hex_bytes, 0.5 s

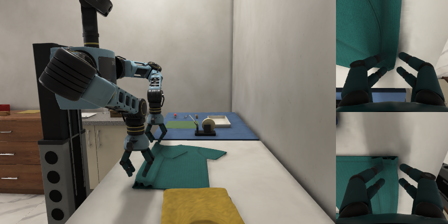R -114 340 804, 1 100 0, -99 1 11, 32, tips 19 -25 131, 19 24 131, -19 23 131, -19 -24 131. L -69 341 1203, 0 100 0, -99 0 11, 23, tips 18 21 130, 19 -18 129, -19 -19 129, -19 18 129. Base. Camera 1173, 0 17 99, 100 3 0

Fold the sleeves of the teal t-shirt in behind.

7FB6566A27D37F97FFB1280080080080080080080080080080080080088E5C5658800800800B09800800800800800800800800800800800800800800800
